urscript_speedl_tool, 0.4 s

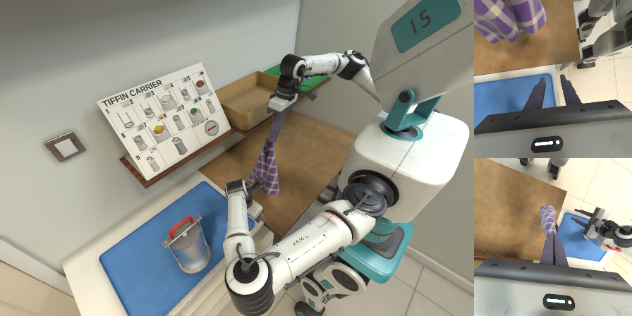R 110 509 640, -17 98 -8, -57 -17 -81, 2. L 30 784 483, 22 95 22, 71 0 -70, 39. Base. Camera 900, -3 69 73, 100 5 0

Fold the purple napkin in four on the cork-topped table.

speedl(in_tool([0.000, 0.000, 0.000, 0.00, 0.00, 0.00]), a=5) # right
rq_move(249) # right
speedl(in_tool([0.000, 0.000, 0.000, 0.00, 0.00, 0.00]), a=5) # left
rq_move(178) # left
set_base([0.000, 0.000, 0.000])
